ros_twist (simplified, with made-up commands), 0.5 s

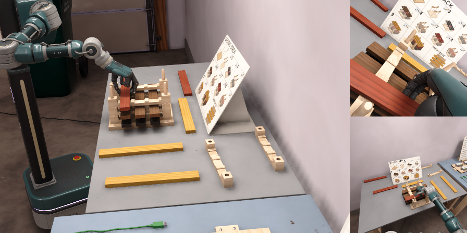R 243 -587 121, 2 1 -100, 92 -39 2, 35, tips 15 22 124, 24 72 125, 7 72 125, -10 42 56, -22 42 51. Base. Camera -264 -2096 796, 39 80 -46, 89 -45 -5

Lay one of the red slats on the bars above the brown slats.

twist: {linear: {x: 0.028, y: 0.014, z: 0.058}, angular: {x: 0.00, y: 0.00, z: 0.00}}
gripper: {position: 0.049}
thumb: {thumb_x: 0.000, thumb_y: -0.016, thumb_z: 0.001}
index: {index_x: 0.000, index_y: 0.014, index_z: 0.000}
middle: {middle_x: 0.000, middle_y: 0.013, middle_z: 0.001}
ring: {ring_x: 0.000, ring_y: -0.003, ring_z: 0.009}
little: {little_x: -0.001, little_y: -0.003, little_z: 0.007}
cmd_vel: {linear: {x: 0.000, y: 0.000}, angular: {z: 0.000}}
